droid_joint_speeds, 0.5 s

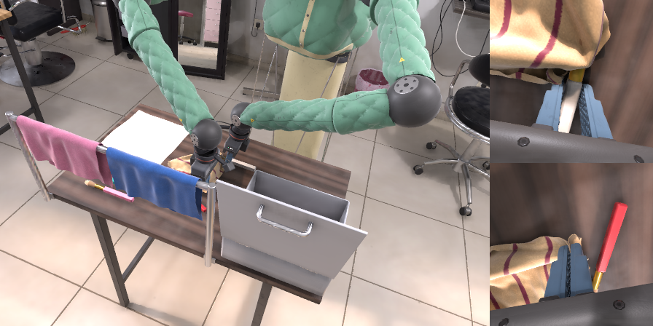R joints 83 14 -114 88 83 -64 -29, 743 88 806, 0 0 -100, 96 28 0, 2. L joints 82 34 -123 117 60 -52 21, 571 54 776, 5 -16 -99, -96 -28 0, 20. Torso joints 780. Camera 1330 587 1653, -62 -38 -69, -60 80 10

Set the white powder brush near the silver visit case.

[0.00, 0.00, 0.00, 0.00, 0.00, 0.00, 0.00, 1.00, 0.00, 0.00, 0.00, 0.00, 0.00, 0.00, 0.00, 1.00, 0.000]
